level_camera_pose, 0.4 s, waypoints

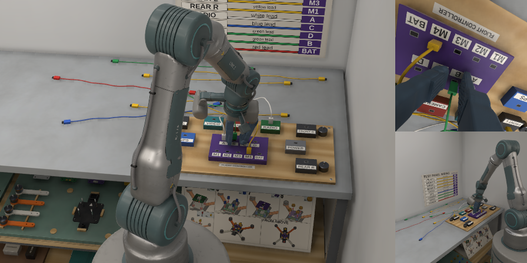R 67 1142 1298, -7 98 18, -100 -8 1, 21. Base. Camera 1964, -2 65 76, 100 3 0
R517786574493598518400492501021 B500500500

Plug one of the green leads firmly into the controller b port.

R517784576493598482401494511021
